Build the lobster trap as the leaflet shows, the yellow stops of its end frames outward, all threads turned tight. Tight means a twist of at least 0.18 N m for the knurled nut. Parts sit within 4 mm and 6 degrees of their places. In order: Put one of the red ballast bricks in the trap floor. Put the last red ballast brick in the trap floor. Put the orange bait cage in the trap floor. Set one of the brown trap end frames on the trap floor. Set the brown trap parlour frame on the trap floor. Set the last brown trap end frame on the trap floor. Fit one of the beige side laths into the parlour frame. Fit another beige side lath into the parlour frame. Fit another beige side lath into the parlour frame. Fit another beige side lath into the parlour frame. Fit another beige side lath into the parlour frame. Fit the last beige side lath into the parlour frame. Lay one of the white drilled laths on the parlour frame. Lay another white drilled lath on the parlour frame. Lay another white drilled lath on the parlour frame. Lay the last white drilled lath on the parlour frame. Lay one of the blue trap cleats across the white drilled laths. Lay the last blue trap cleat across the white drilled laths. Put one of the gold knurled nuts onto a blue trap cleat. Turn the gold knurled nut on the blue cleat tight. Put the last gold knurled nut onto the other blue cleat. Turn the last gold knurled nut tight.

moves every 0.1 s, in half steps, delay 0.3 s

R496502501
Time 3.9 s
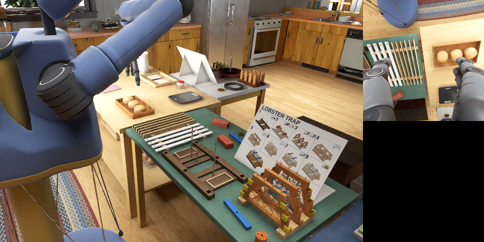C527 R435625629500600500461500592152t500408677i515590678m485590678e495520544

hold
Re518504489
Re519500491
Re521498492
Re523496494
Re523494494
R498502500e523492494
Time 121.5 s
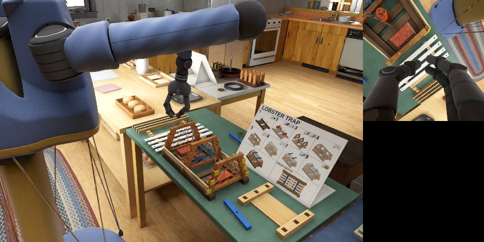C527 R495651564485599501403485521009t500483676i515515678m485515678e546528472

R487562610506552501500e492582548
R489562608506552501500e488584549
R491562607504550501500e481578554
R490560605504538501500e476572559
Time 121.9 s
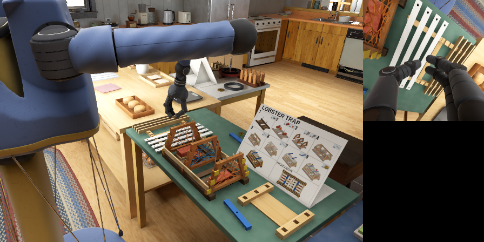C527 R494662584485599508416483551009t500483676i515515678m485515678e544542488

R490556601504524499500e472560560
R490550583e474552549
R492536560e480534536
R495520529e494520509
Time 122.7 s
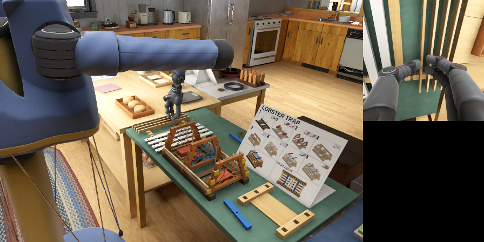C527 R490683624487598516446479581009t500483676i515515678m485515678e533563515

hold
hold
hold
hold
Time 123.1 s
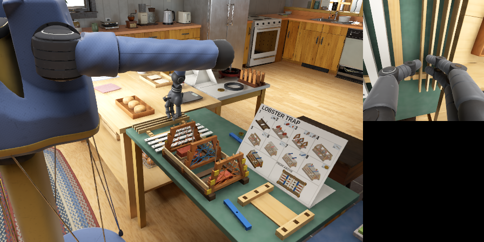C527 R490683624488598517445479581009t500483676i515515678m485515678e533563514

R498500500
hold
R498502500
hold
R498500500
hold
R498500500
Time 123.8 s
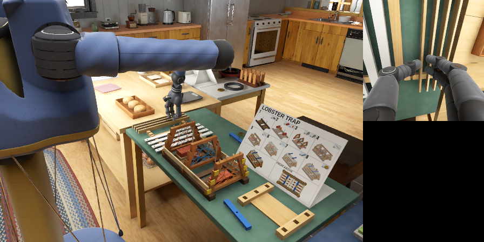C527 R490684624488598517445479581009t500483676i515515678m485515678e533563514

R498510500500502500500
R496524499
R496532499
R498528498
R498518498
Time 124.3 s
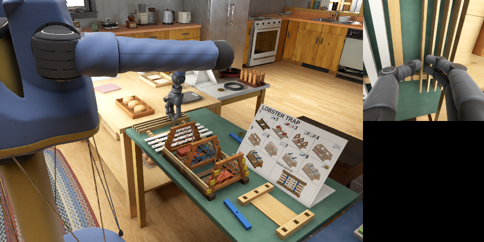C527 R491685623488598517446479581009t500483676i515515678m485515678e533564514

R498508498
hold
Rt500504500i500496500m500496500
Rt500505500i500495500m500495500
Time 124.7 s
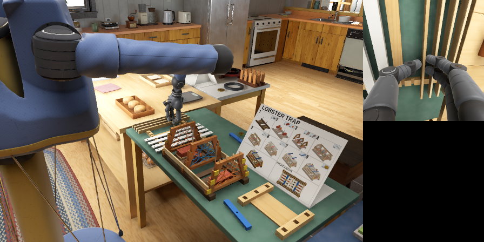C527 R491690623488598517446479581009t500483676i515515678m485515678e533568514

Ri500495500m500494500
Rt500504499i500497499m500496499
Rt500513494i500490495m500490495
Rt500521489i500484492m500483492
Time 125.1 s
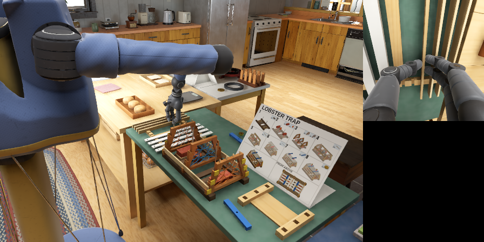C527 R491690623488598517446479581004t500486677i515513679m485513679e533568514

Rt500524487i500482492m500482491
Ri500482492m500481491
hold
Rt500523488
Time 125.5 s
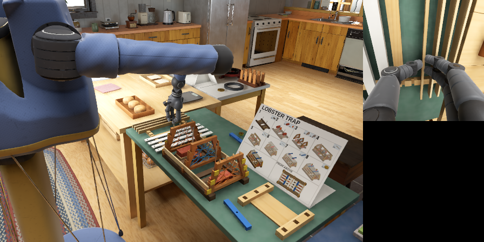C527 R491690623488598517446479581001t500487676i515511678m485511678e533568514

hold
R498498500
R498486500
R501468496
R509448480500496500500e520466466
R518432466500488500500e526450455
R530416452498474498500e529432446
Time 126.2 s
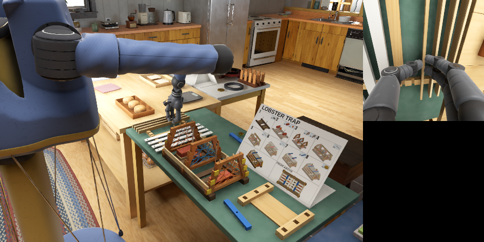C527 R491689623488598517446479581001t500488676i515511678m485511678e533567514

R536406441496462499500e530422440
R539398434496458499500e527416432
R539396434496456499500e521412435
R539398434495456497500e517410434
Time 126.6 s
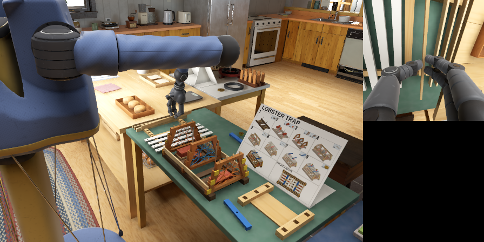C527 R495675616487598516438479576001t500488676i515511678m485511678e537556507

R541400434495454497500e511412437
R544418425495450497500e507422436
R550430418495444497500
R557458407495438495500
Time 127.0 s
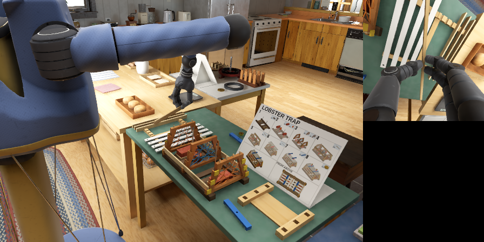C527 R504653602485598510418482554001t500488676i515511678m485511678e541535495

R561478398495432495500
R562504393497432494500e505464426
R561522396499432494500
R561532396499432494500
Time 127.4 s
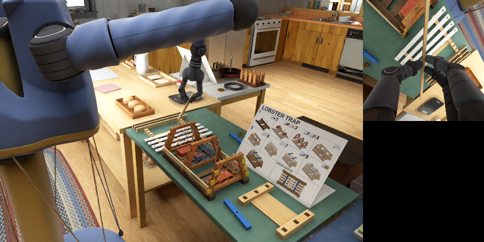C527 R514639584486599503403486517001t500488676i515511678m485511678e542519481

R559538398499434494500
R556552405499450494500e510514429
R548568414499470496500e512530433
R537572433
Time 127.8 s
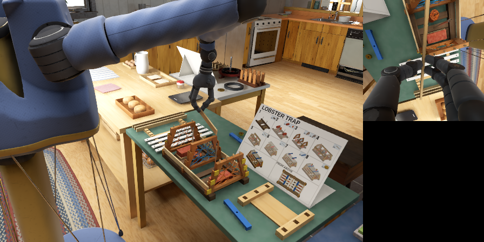C527 R526642564490599497404489474001t500488676i515511678m485511678e543512466

R524568453500496498500
R512562478
R503554493
R496532503
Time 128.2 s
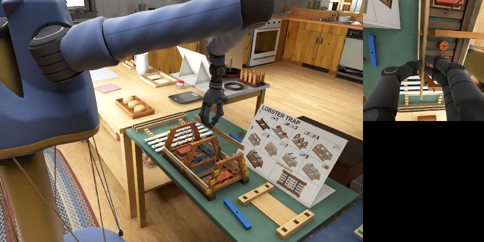C527 R539656543494600495417492445001t500488676i515511678m485511678e545516454

hold
hold
hold
hold
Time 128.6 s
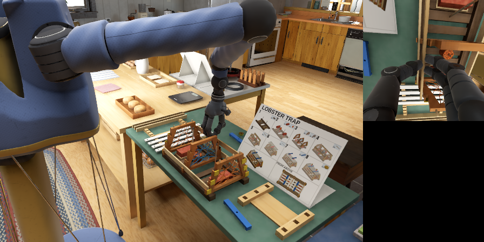C527 R541667539494600495417492445001t500488676i515511678m485511678e546523453

hold
hold
hold
R494498503
hold
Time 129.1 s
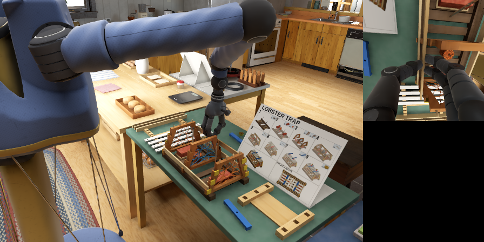C527 R541667539494600495417493445001t500488676i515511678m485511678e546523453

hold
hold
R495504497498500498500
R493510493496500499500
R493512495
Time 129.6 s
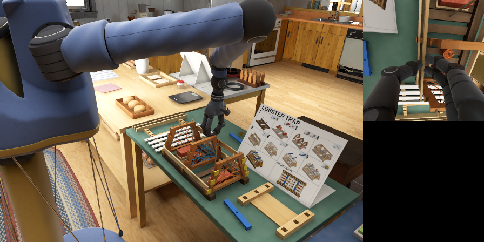C527 R541667540494600495417493445001t500488676i515511678m485511678e546523453

R496510499
R496510501500500498500
R496508501e502512500
R494504503
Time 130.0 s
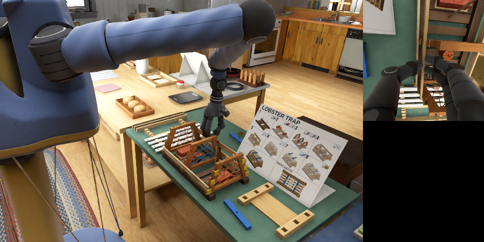C527 R540669539495600493417492445001t500488676i515511678m485511678e546524454

R495502505
R495504505502500502500
R498506502
R500510498502500502500
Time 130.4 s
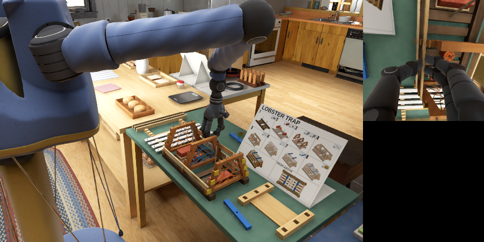C527 R540670539496600493417493445001t500488676i515511678m485511678e546524455

R498512500
R498508502
R496504503
hold
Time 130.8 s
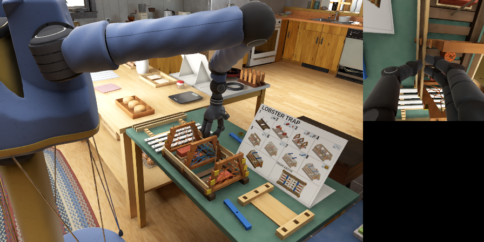C527 R540672539494600495417492445001t500488676i515511678m485511678e547526454

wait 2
Rt500512495i500491496m500490496
Rt500499500i500499500m500499500
Rt500499500i500501500m500501500
Rt500498500i500503500m500503500
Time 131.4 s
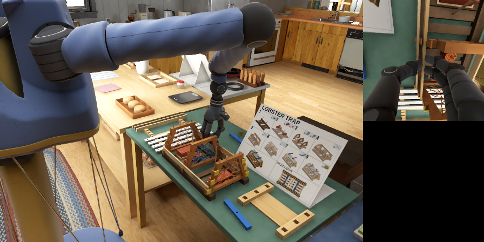C527 R540673539494600495417492445001t500488676i515511678m485511678e547527454

Rt500497500i500504500m500504500
hold
Ri500503500m500503500
Rt500498500
hold
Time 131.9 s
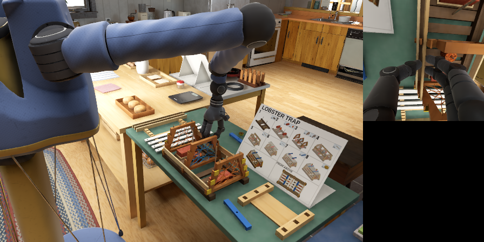C527 R540673539494600495417492445007t500484676i515514678m485514678e547527454

Rm500501500
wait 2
R495476505t500501500i500499500m500498500
R492452512500502500500t500505498i500496498m500495498
R480436534500512500500t500502499i500498499m500498499
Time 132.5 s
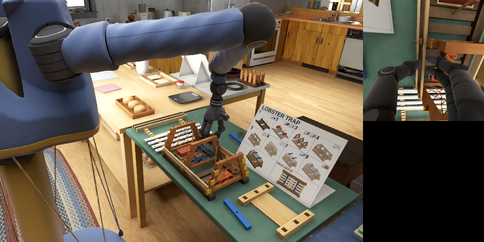C527 R540673539494600495417492445013t500481676i515517678m485517678e547527454

R465430555498524502500t500506498i500496499m500496499e494476525
R454424571499534504500t500508497i500494498m500494498e493476538
R451424580499542504500t500508497i500494498m500493498
R446438587497550505500t500495503i500503502m500504502
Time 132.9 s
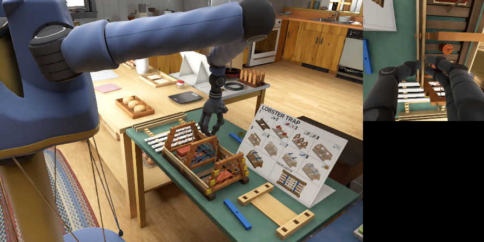C527 R538663543494600496414492450008t500484675i515515677m485514677e546523454

R442460596499554504500t500492504
R440500596499556506500e502546559
R442532596501556506500e504562556
R442550594501556506500
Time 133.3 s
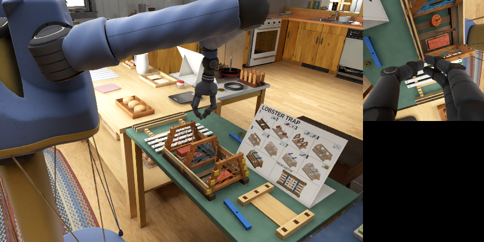C527 R527649561490599497403489480002t500488675i515512677m485512677e544517465

R442554594503556504500
R441556592505554503500
R441554592505554503500e496582547
R443554591505556503500e490584548
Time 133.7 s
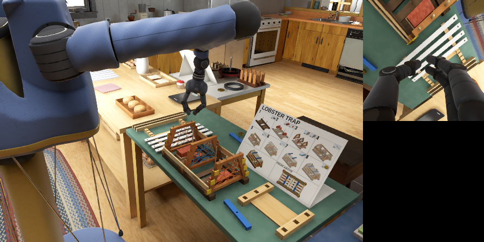C527 R517654578486599501402486516009t500483677i515515678m485515678e544527480

R442554594505556503500e490582548
R441558592505554503500
R442554594506550501500
R441558590504540501500
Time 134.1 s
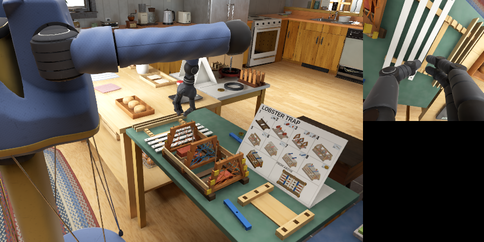C527 R503667601485598509420482557009t500483677i515515678m485515678e542543494

R446552587504526501500e468564561
R456542571502514500500e471542552
R468530550
R484516525
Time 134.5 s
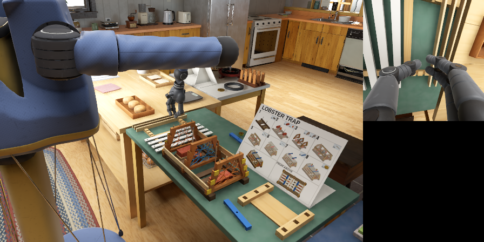C527 R492678620486598516443479580009t500483677i515515678m485515678e536559509

hold
R498500500
hold
hold
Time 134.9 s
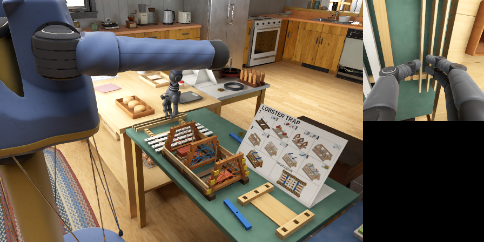C527 R486683630487598517446479582009t500483677i515515678m485515678e530565520

hold
hold
hold
R500502498
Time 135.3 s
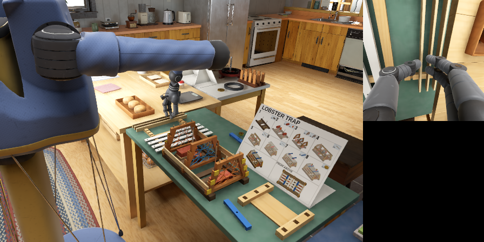C527 R486683630487598517446479582009t500483677i515515678m485515678e530565520

hold
hold
hold
R498518498
R498534498502498500500
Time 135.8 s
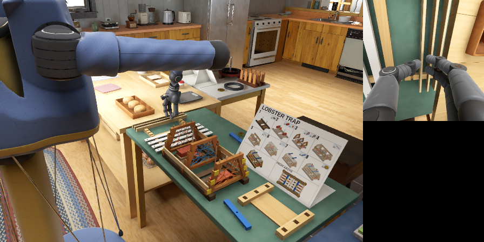C527 R487683629488598517446479582009t500483677i515515678m485515678e530565520

R498536498
R500524498
R500512500
R498504500
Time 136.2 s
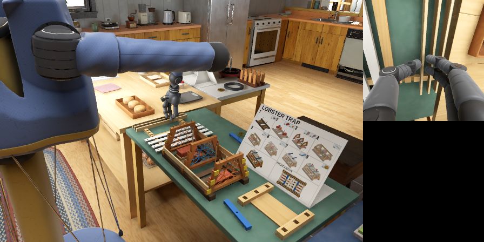C527 R487687629487598517446479581009t500483677i515515678m485515678e530567519

hold
Rt500505500i500496500m500495500
Ri500495500m500494500
Rt500506500i500495500m500494500
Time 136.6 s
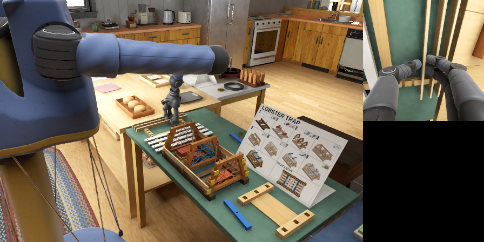C527 R487690629487598518445478581009t500483677i515515678m485515678e530570519

Rt500505498i500496498m500496498
Rt500514493i500490495m500489495
Rt500522488i500483492m500482491
Rt500524487i500481491m500480491
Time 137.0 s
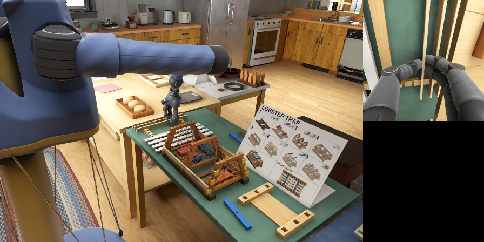C527 R487690629487598518445478581004t500486678i515513679m485512679e530570519

Ri500480491
Rm500480491
hold
hold
